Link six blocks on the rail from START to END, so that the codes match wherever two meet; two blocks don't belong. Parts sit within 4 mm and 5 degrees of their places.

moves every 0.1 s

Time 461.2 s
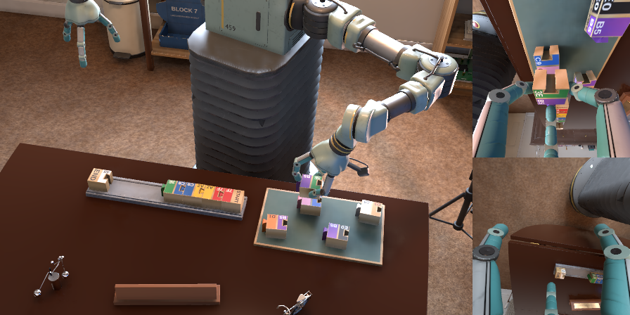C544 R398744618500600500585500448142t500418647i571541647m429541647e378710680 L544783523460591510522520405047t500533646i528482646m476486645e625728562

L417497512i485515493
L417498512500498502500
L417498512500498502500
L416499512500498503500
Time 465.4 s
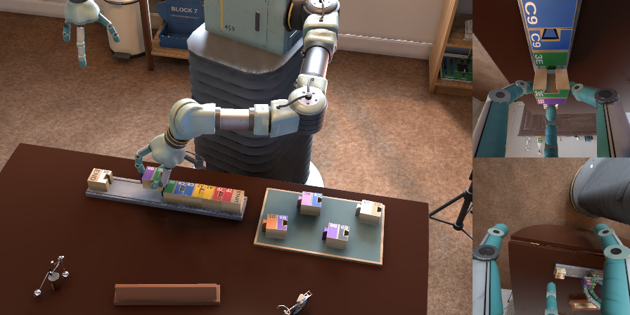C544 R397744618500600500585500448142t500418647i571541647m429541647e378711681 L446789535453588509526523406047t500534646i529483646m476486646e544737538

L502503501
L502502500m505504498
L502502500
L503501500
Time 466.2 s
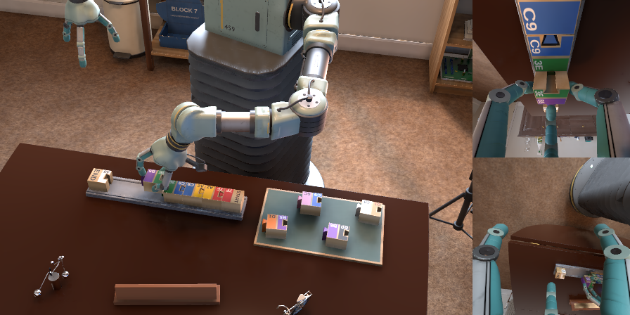C544 R397744618500600500585500448142t500418647i571541647m429541647e378711681 L447791535453588509526523406047t500534646i529483646m476486646e544738538

L502512501
L501514501
L501514501
L501512500
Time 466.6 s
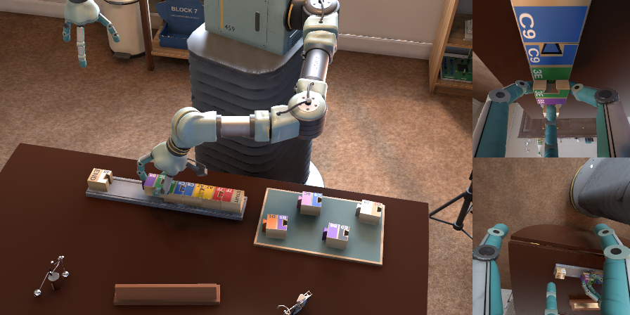C544 R397744618500600500585500448142t500418647i571541647m429541647e378711681 L447796535453588509526523406047t500534646i529483646m476486646e544741538

L501510501500500499500
hold
L501503501
hold
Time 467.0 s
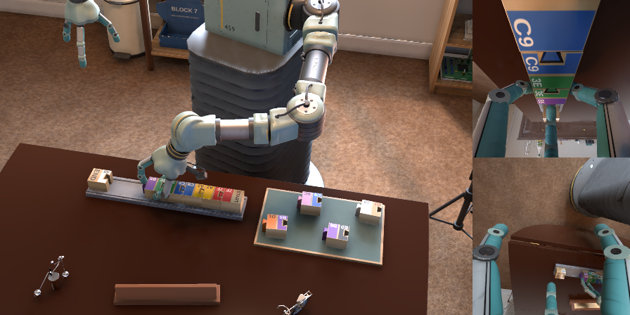C544 R397744618500600500585500448142t500418647i571541647m429541647e378711681 L447799535454588509526523406047t500534646i529483646m476486646e544742539

hold
L501499500t500489497i489510496m503503499
L501498500t500496499i496504499m501501500
Lt500501500i501500500m499500500
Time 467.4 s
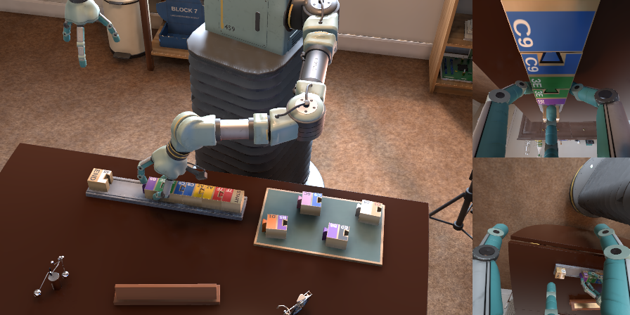C544 R397744618500600500585500448142t500418647i571541647m429541647e378711681 L447799535454588509526523406048t500534646i529482647m475486646e544742539

L501496501t500502500i502500500m498499500
L501492501t500503500i503499500m497498500
L503485500t500504500i504499500m496497500
L509472498t500506500i506498500m491494500
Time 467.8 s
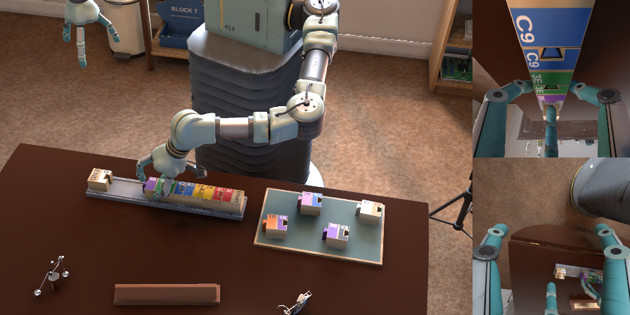C544 R397744618500600500585500448142t500418647i571541647m429541647e378711681 L447796535454588509526523406056t500539646i533481647m472484646e544742539

L518462494t500503500i504498500
L539464486m494496501
L560473478500499499500
L577486472500498498500
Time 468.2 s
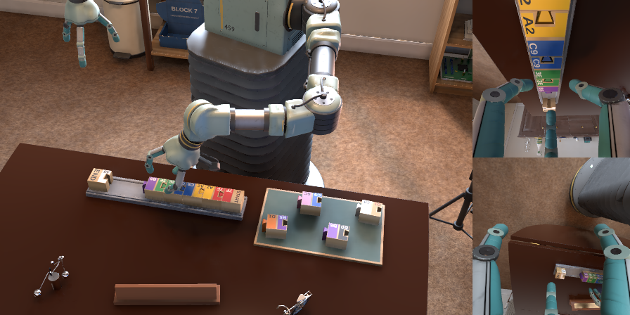C544 R397744618500600500585500448142t500418647i571541647m429541647e378711681 L455787532454589508526522406066t500541646i536479647m465479647e552736537

L584493469500498498500
L586497469500498498500
L586498469500497497500
L586499469500497497500
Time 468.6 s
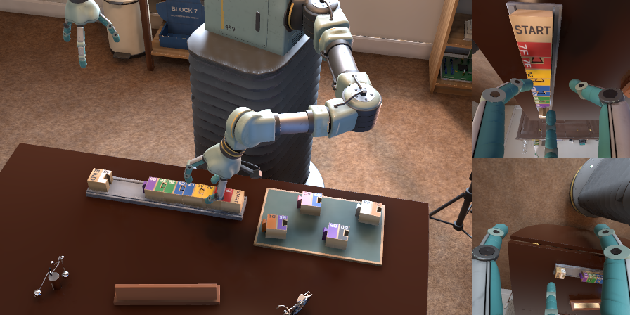C544 R398744618500600500585500448142t500418647i571541647m429541647e378711681 L484786520456590507530522407066t500541646i536479647m465479647e575734537

L586499469500497497500e562490515
L586501469500497497500
L584503469
L577508472500498498500
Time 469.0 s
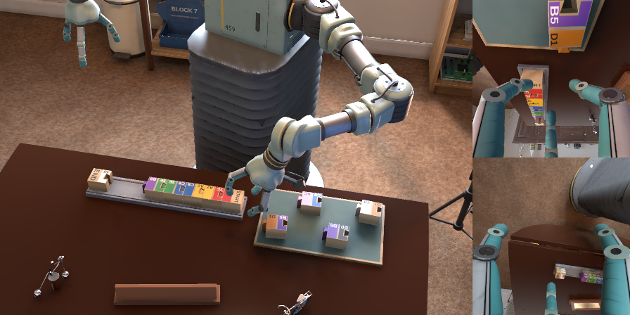C544 R398744618500600500585500448142t500418647i571541647m429541647e378711681 L507786512458591506533521408066t500541646i536479647m465479647e594731542

L567512476
L551513482500499499500
L535510488
L520505493
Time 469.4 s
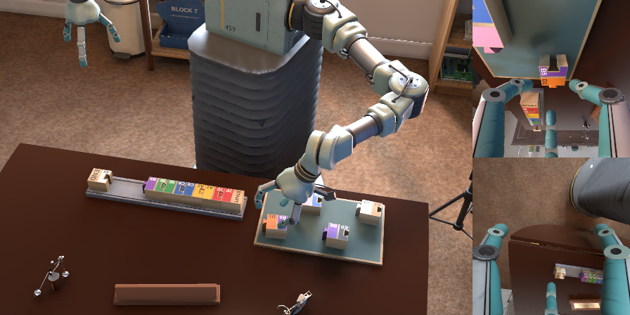C544 R398744618500600500585500448142t500418647i571541647m429541647e378711680 L526790505459591505534521408066t500541646i536479647m465479647e604732547

hold
hold
hold
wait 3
L498499502
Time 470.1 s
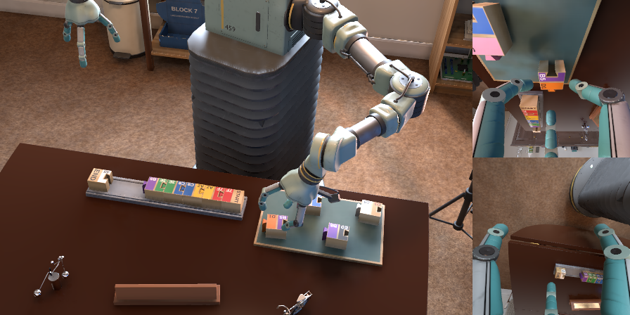C544 R398744618500600500585500448142t500418647i571541647m429541647e378711680 L528791504459591505534520408066t500541646i536479647m465479647e605732547

hold
hold
hold
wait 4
L500501501
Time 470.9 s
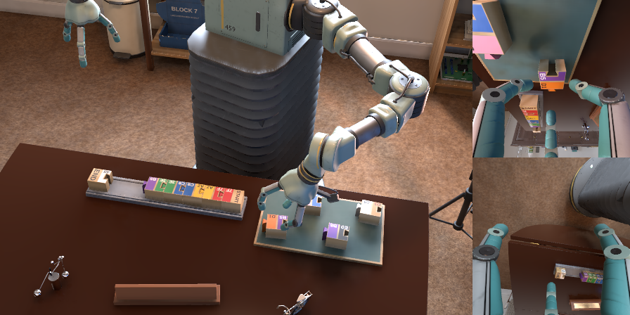C544 R398744618500600500585500448142t500418647i571541647m429541647e378711680 L527791504459591505534520408066t500541646i536479647m465479647e605732547

L499505501
L497513502500499499500
L496519502t500496500i496502500m504503500
L496521502t500490500i491505500
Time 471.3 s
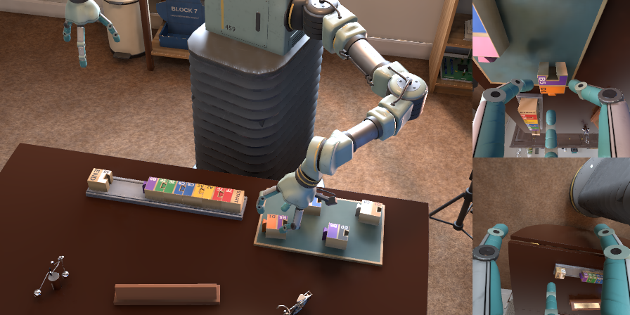C544 R398744618500600500585500448142t500418647i571541647m429541647e378711680 L527795504460591505535520409062t500539647i534480647m466480647e604733547

L496519501t500495500i496503500m505503500
L497515501t500501500i496503500m505503500
L498511502t500502500i500501500m505503500
L499507501t500493498i494504498m506503498
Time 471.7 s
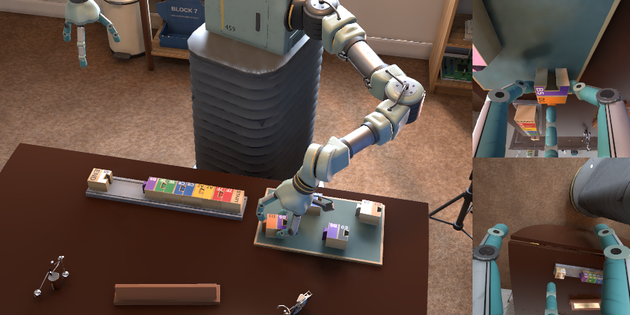C544 R398744618500600500585500448142t500418647i571541647m429541647e378711680 L526800504460592505535520409054t500537647i530482647m471484647e603736547

Lt500486497i488507496m511506496
Lt500484496i484510494m514508494
Li485511494m511507495
Li485512494
L500500502
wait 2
L500495502
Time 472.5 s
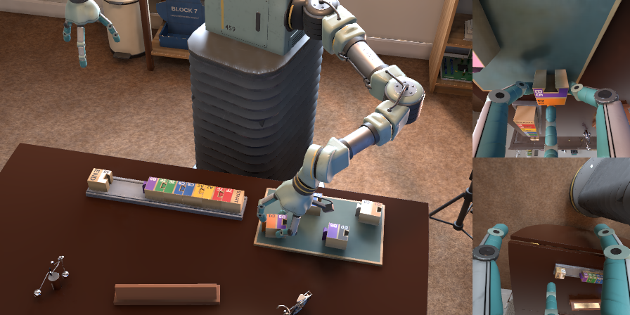C544 R398744618500600500585500448142t500418647i571541647m429541647e378711680 L526800504460591504535520409048t500533646i528482646m475485645e603736547

L500488502
L500474501i486513494
L497461502
L482454507
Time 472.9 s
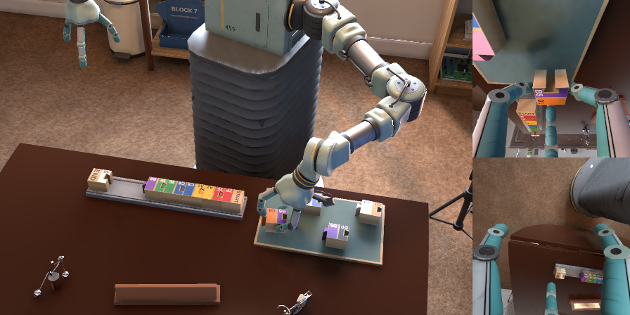C544 R398744618500600500585500448142t500418647i571541647m429541647e378711680 L525793504460592505535520409048t500533646i528482646m475485645e603734547

L464455515
L444465521500501501500
L431477526
L423488528500502501500
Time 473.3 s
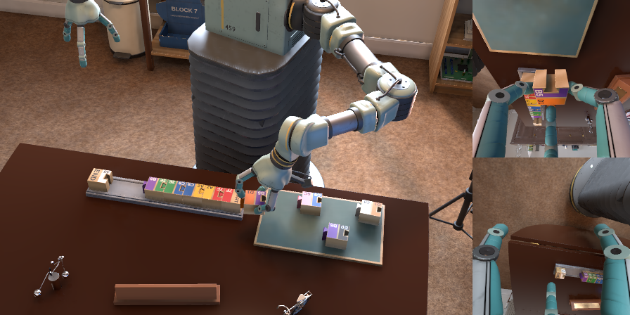C544 R398744618500600500585500448142t500418647i571541647m429541647e378711680 L512784509460591505535520408048t500533646i528482646m475485645e596730543

L421495530500502501500e442500481
L420497530500502502500e438500483
L421498531500502502500
L421498530500503502500i486514494m510507496
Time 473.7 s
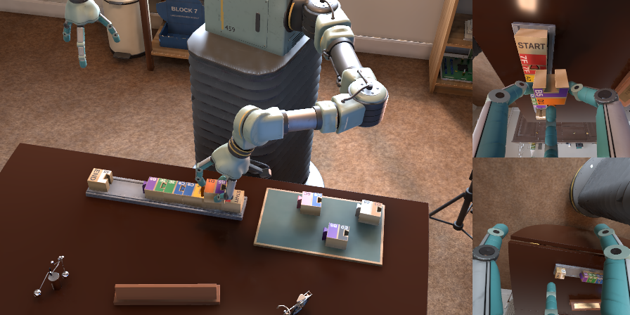C544 R398744618500600500585500448142t500418647i571541647m429541647e378711680 L484783519458591506532521408048t500533646i528482646m475485645e578730538

L421499530500503502500
L421499530
L421499530500502502500
L423501530500502502500
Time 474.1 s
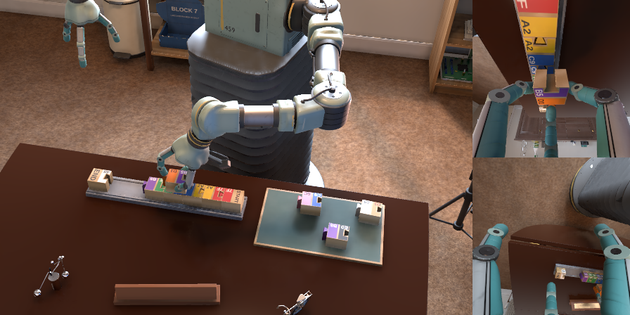C544 R398744618500600500585500448142t500418647i571541647m429541647e378711680 L459783528457590507529522407048t500534646i528483646m475485645e557731536

L426503529500502502500
L434508526
L445510522
L460510515499501501500
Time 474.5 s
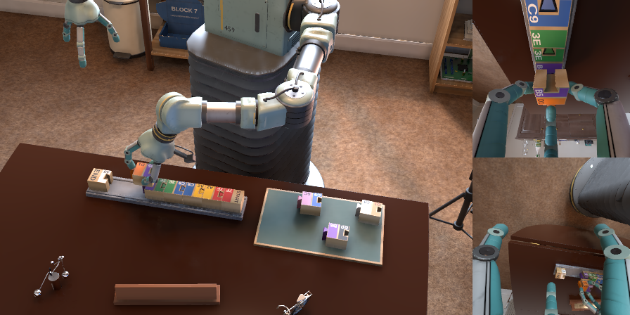C544 R397744618500600500585500448142t500418647i571541647m429541647e378711680 L439786536457590508528522406048t500534646i528483646m475485645e536733539

L474508510
L487504506
hold
Lt500486495i487514494m509508496
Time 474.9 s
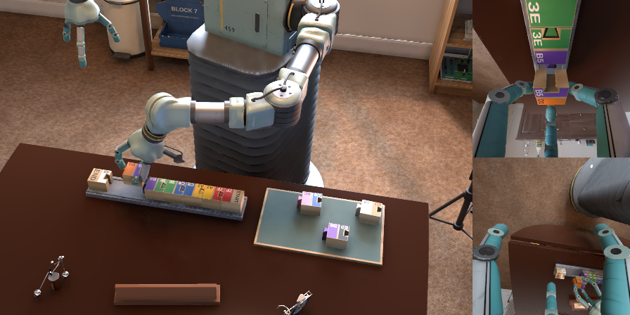C544 R397744618500600500585500448142t500418647i571541647m429541647e378711680 L433787538456590508527522406048t500534646i528483646m475485645e529734541

hold
hold
hold
Li487515494m509504497
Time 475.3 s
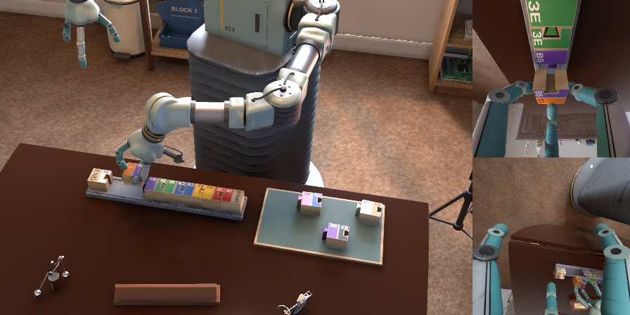C544 R397744618500600500585500448142t500418647i571541647m429541647e378711680 L433787538456590508527522406043t500533646i528482646m480490643e529734542

L502499500i487516494m504500499
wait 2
L502498500
Lt500487496i488516494m503500499
hold
